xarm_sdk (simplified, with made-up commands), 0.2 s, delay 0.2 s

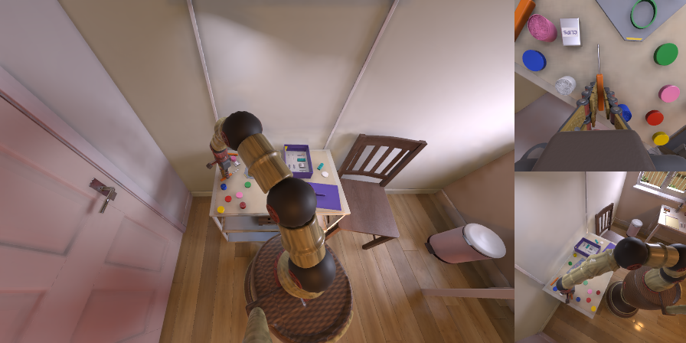R 668 114 38, 0 0 -100, -96 -29 0, 12. Base. Camera 47 166 950, 52 -22 -83, -38 -92 0
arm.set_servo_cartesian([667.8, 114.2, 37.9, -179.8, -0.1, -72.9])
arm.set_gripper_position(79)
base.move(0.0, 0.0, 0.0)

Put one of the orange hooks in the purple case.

arm.set_servo_cartesian([660.1, 72.5, 66.0, -180.0, -0.1, -67.7])
arm.set_gripper_position(54)
base.move(0.2, 0.0, 0.0)
